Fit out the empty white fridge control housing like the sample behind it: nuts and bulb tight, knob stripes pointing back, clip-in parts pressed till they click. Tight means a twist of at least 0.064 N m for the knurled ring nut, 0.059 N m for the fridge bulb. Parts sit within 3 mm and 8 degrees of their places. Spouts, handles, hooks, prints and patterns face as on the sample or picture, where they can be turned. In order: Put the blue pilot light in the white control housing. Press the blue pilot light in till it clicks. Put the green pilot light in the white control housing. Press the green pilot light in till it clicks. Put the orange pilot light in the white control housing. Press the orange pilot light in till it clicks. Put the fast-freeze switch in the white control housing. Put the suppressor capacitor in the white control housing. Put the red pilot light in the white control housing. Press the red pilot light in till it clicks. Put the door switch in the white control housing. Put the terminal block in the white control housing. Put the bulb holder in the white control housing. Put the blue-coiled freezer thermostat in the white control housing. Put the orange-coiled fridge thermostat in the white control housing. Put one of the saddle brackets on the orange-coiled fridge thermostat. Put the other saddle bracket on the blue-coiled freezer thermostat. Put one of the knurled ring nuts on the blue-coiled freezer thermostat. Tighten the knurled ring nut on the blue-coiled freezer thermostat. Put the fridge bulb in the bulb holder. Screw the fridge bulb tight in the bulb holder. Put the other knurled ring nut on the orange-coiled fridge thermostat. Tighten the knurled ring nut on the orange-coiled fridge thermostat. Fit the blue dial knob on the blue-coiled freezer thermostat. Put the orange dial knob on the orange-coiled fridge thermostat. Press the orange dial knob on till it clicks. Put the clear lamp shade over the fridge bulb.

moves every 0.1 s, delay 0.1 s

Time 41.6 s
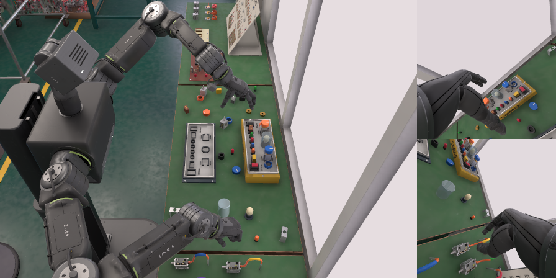C547 R517735372513597482577501564014t512521605i514558606m506537561r492535554l482534547e436683317 L527697475500600500400500499080t513511603i520411604m505410605r492466555l482468551e457652536

R469503544495456492500i499500500l500500501
R470505542496455492500i500499500l500500501
R471506541497455491500t500501500r500499501
R472508541499455491500
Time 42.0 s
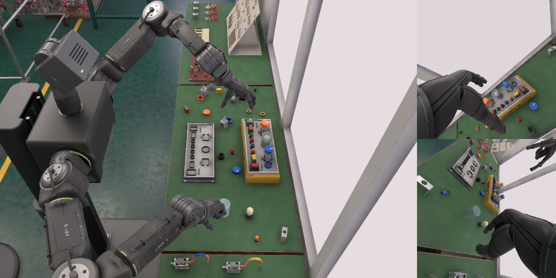C547 R507736388532594488533501594016t512519604i512559606m506537562r492535555l482534549e436683317 L527698475500600500400500499080t513511603i520411604m505410605r492466555l482468551e457652536

R473510540500455491500
R473513539502455491500l500499501
R473516539503455491500e520509509
R473522539504456491500e526513514
